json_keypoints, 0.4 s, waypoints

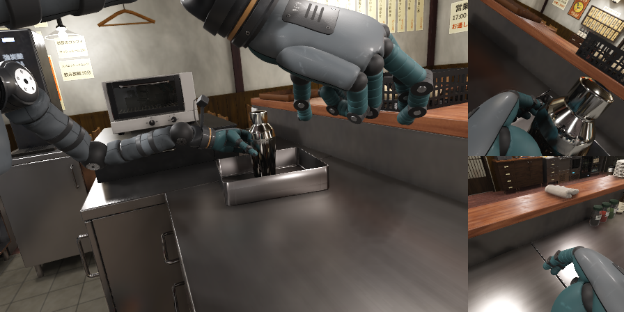R 651 -114 268, 31 52 -79, 86 -51 0, 85, tips 15 -4 125, 24 97 126, 7 97 125, -10 40 66, -22 39 60. L 578 388 112, 85 -31 -44, -34 -94 0, 96, tips 15 12 123, 21 -106 124, 4 -105 126, -12 -107 122, -28 -104 103. Camera 533 -424 316, -4 96 -26, 99 0 -12
{"right": {"points": [613.3, -176.7, 363.3, 605.3, -87.0, 268.2, 695.9, -140.7, 268.1], "thumb": [14.9, -3.7, 124.8], "index": [23.6, 96.5, 125.8], "middle": [6.6, 96.6, 125.3], "ring": [-10.0, 40.2, 66.0], "little": [-21.7, 39.1, 59.8]}, "left": {"points": [476.8, 424.2, 164.2, 558.7, 333.0, 112.0, 598.2, 442.1, 112.1], "thumb": [15.2, 12.2, 123.0], "index": [21.2, -105.6, 124.2], "middle": [3.9, -105.5, 125.6], "ring": [-12.3, -106.8, 121.7], "little": [-28.2, -103.7, 102.6]}}

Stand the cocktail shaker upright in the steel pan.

{"right": {"points": [613.0, -176.7, 363.6, 605.0, -86.8, 268.5, 695.7, -140.7, 268.5], "thumb": [14.7, -3.6, 124.8], "index": [23.5, 96.5, 125.7], "middle": [6.6, 97.1, 125.3], "ring": [-10.1, 39.3, 64.9], "little": [-21.5, 39.1, 59.8]}, "left": {"points": [416.8, 444.1, 214.2, 498.5, 352.8, 162.0, 538.1, 461.8, 162.0], "thumb": [15.2, 12.6, 123.1], "index": [21.1, -106.2, 124.4], "middle": [4.0, -105.2, 125.5], "ring": [-12.2, -107.0, 121.7], "little": [-27.6, -103.8, 102.7]}}
